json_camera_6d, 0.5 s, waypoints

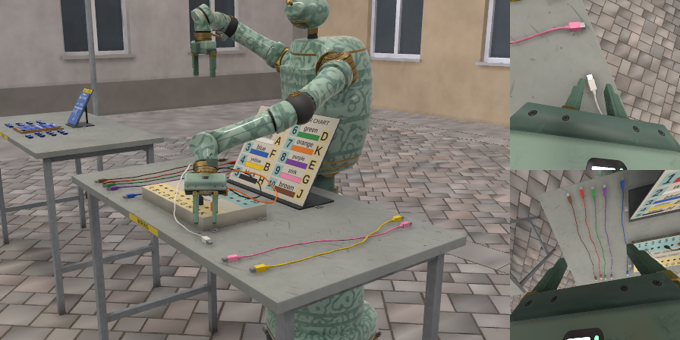R -194 -370 2147, 0 97 24, 60 19 -78, 110. L -131 129 1480, 2 94 -34, -100 0 -5, 36. Base. Camera 1395, -1 -97 -24
{"right": {"position": [-0.194, -0.370, 2.147], "rotation": [0.800, -0.145, 0.582, 0.600, 0.191, -0.777], "gripper": 0.110}, "left": {"position": [-0.131, 0.129, 1.480], "rotation": [0.049, -0.336, -0.941, -0.999, 0.003, -0.053], "gripper": 0.036}, "base": [0.000, 0.000, 0.000]}

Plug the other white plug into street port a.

{"right": {"position": [-0.194, -0.370, 2.147], "rotation": [0.800, -0.145, 0.582, 0.600, 0.190, -0.777], "gripper": 0.110}, "left": {"position": [-0.132, 0.152, 1.485], "rotation": [0.000, -0.341, -0.940, -1.000, 0.024, -0.009], "gripper": 0.039}, "base": [0.000, 0.000, 0.000]}
